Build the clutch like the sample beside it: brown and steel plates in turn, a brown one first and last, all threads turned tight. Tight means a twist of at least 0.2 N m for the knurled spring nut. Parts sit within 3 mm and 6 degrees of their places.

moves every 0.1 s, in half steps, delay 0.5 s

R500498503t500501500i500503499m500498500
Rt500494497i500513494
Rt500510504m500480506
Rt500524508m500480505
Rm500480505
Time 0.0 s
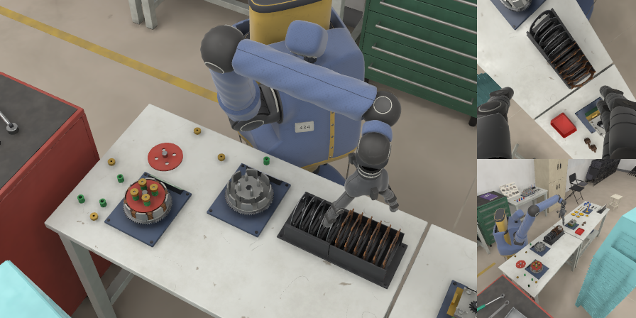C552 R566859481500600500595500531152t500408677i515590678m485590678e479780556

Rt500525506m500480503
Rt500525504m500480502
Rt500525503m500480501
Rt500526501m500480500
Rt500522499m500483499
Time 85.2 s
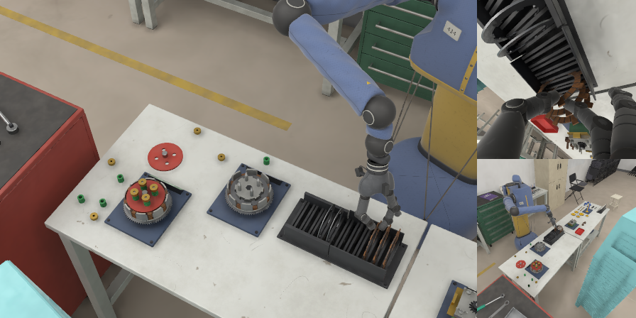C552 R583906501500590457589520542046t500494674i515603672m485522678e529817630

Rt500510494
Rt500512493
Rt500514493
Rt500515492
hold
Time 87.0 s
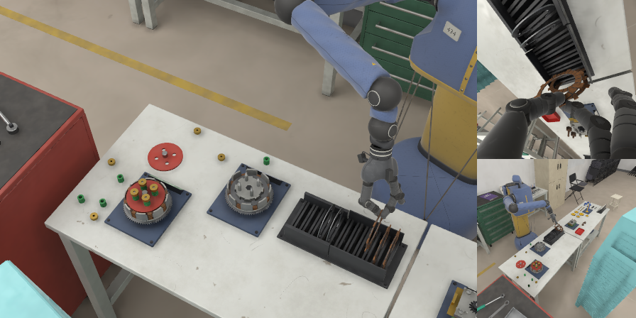C552 R583887500500590457589520542033t500504670i515603672m485514675e531806632

R422496563501454561500e486464564
R424504564500450565500e483472571
R422512565500450565500
R418520567500452565500
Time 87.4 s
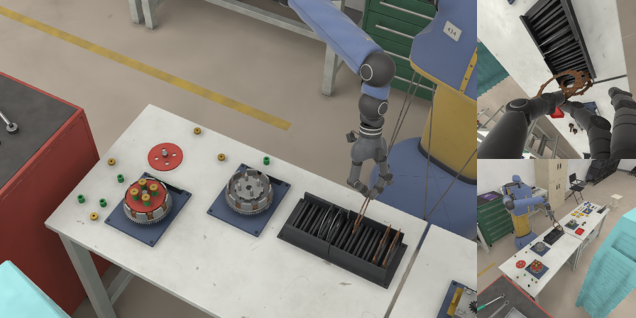C552 R571872508497590457585525546032t500504670i515603672m485514675e528796642

R418526567500452565500
R420532569500452562500e462528614
R430530562499458554500e467532615
R439526551500464547500e466550612
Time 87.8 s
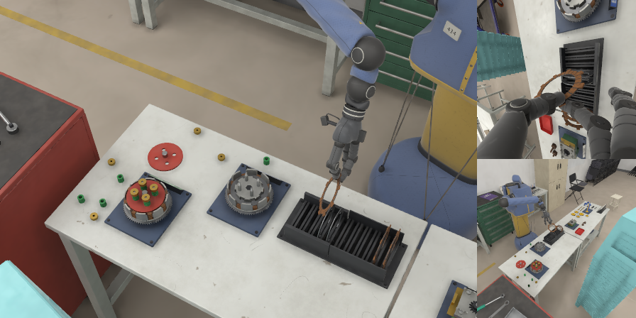C552 R552871521474584452549554569032t500504669i515603672m485514675e525788657

R443526544500468541500e467568615
R434532549499472536500e471580626
R424536554500476531500e477584637
R420540553499482523500e486580626
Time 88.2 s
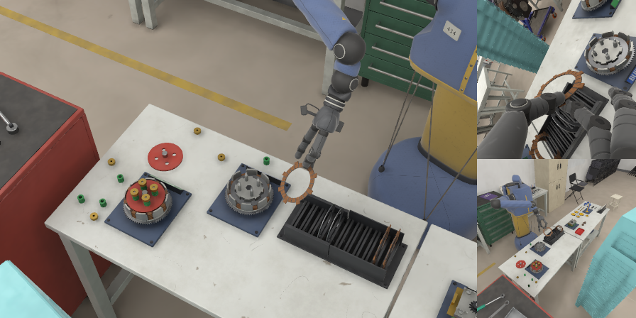C552 R532876535457567439491564576032t500504669i515603672m485515675e517791679

R419546550498490512500e493572606
R438548537e497558573
R462546523e498542543
R485530508
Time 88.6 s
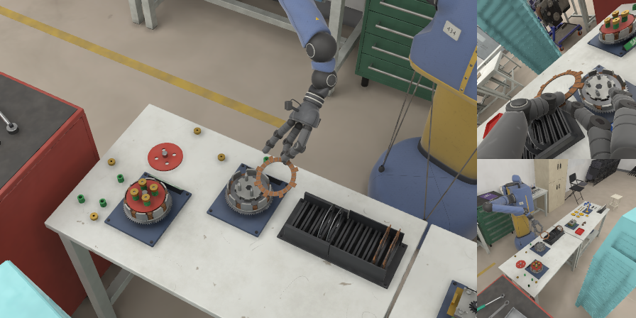C552 R518882546454553429454555570032t500504669i515603672m485515675e511802703

R497510503
hold
hold
R503500500
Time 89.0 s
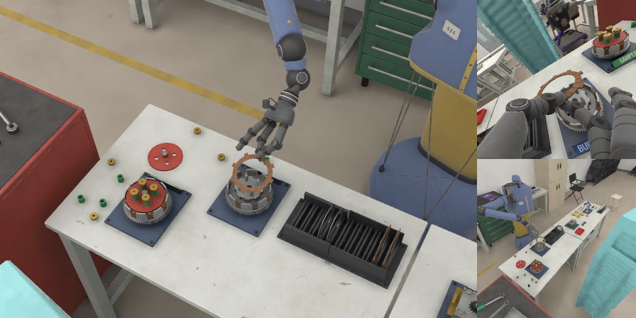C552 R501893556455548425443549566032t500504669i515603672m485515675e509816723

R504516498507500498500
R505532497511500496500
R505536497510502498500
R503536500
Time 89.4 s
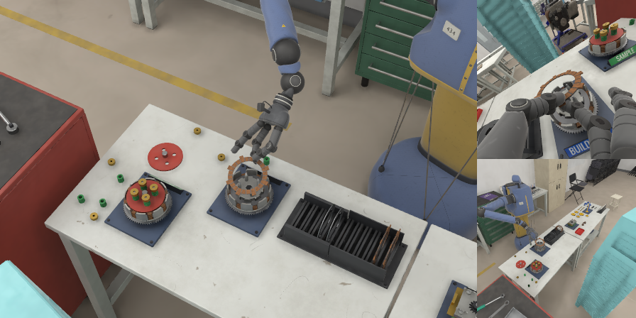C552 R499897558455548425443550566032t500504669i515603672m485515675e509818726

R503530500
R504528501e497516497
R504516501e498510499
Re499508502
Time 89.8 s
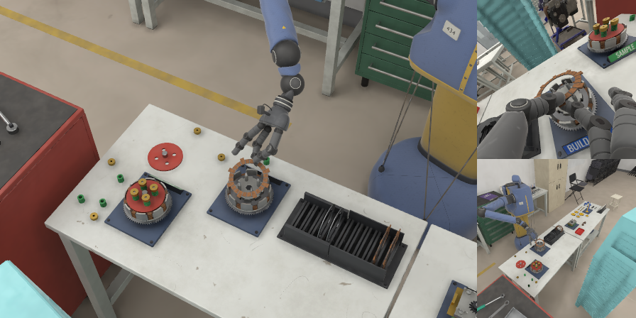C552 R499901557456551426444548567032t500504669i515603672m485515675e508818723

R503498500
hold
Rt500493504m500506499
Rt500488506m500508498
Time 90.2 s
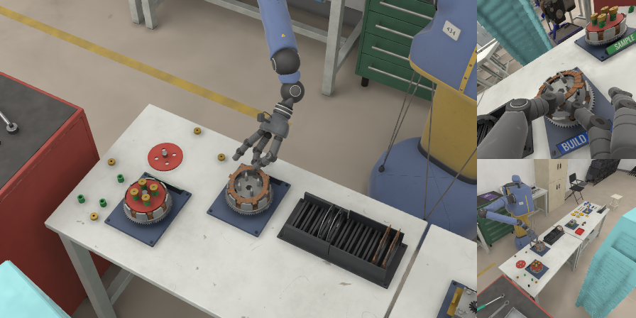C552 R499909558455553428445547569032t500504669i515603672m485515675e508821720

Rt500484508m500508498
Rt500489505m500509498
Rt500501500m500505501
Rt500508497m500501502
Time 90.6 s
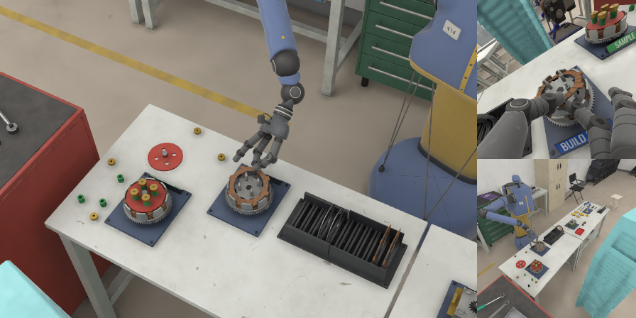C552 R499910557455553428444547569032t500504669i515603672m485515675e508822720

Rt500508496
Rt500505497
hold
Rm500499500
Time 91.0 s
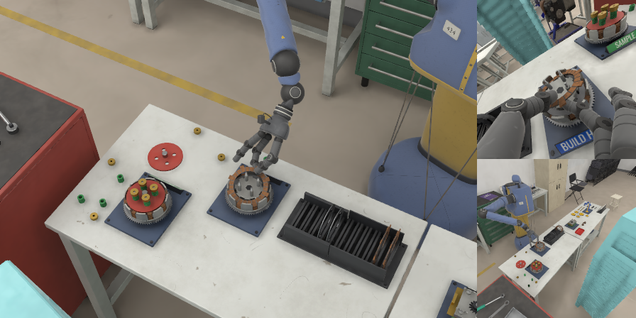C552 R499910557455553428444547569051t500489677i515603672m485524673e508822720

hold
hold
R513492516
R524488533
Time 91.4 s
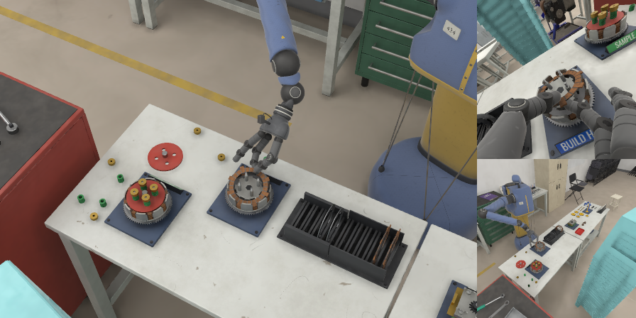C552 R499910557455553428444547569044t500497673i515603672m485525675e508822720

R528486541e507498542
R525488536
R515492520t500498501m500499502
hold
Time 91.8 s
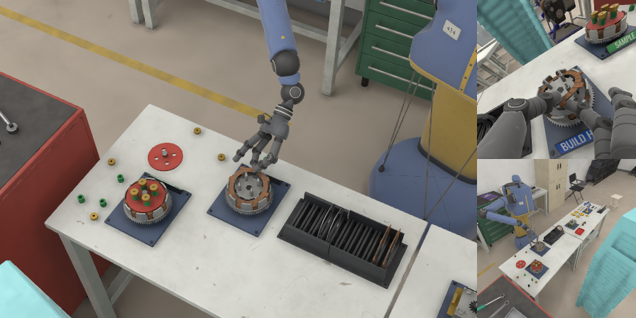C552 R499910557455553428444547569043t500498673i515603672m485524675e508822720

Rt500497501m500498502
R503498500
Rm500499501
hold
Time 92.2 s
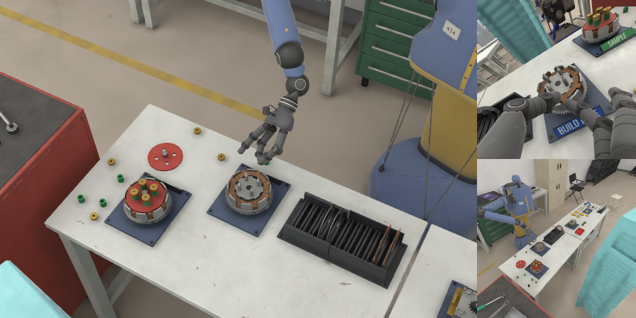C552 R504908565455553428444547569043t500498673i515603672m485524675e509821727

R503496503
hold
hold
hold
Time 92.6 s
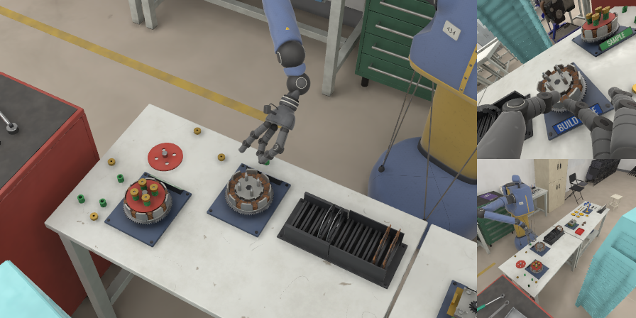C552 R504908566455553428444547569045t500495674i515603672m485523677e509821728

R520480488
R537466474500502497500
R553462458500512484500e492488434
R559464448499524470500e491492407
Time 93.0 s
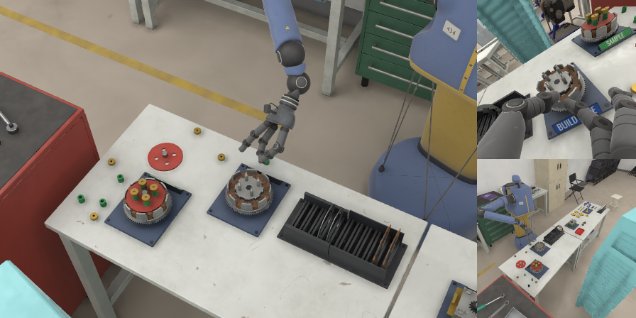C552 R504908566455553428444547569045t500495674i515603672m485523678e509821729

R555470449499532463500e497476391
R547476456500536459500
R542478459500538456500
R543480455500542450500
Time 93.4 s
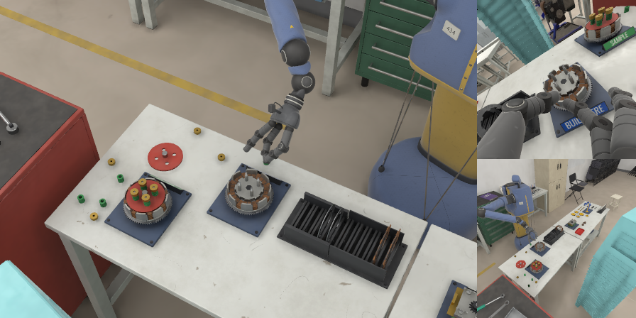C552 R509904563456554429447548570045t500495674i515603672m485523678e509819725

R549480450499548445500
R554482444500552440500
R555482439500554438500e515490416
R555484439500556435500e514502423
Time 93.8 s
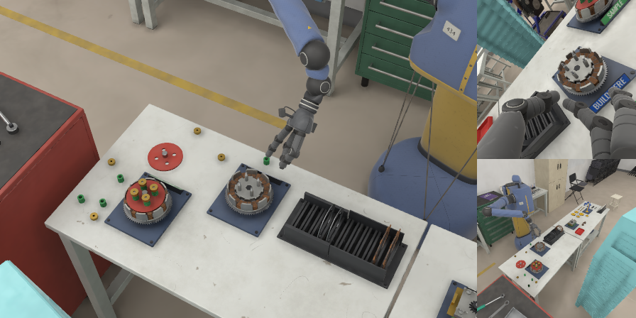C552 R520899553457566438479560577045t500495674i515603672m485523678e508814704

R554488441498554436500e509518440
R557492438497550441500e505534447
R558498434496546445500e506540445
R554506438498532462500
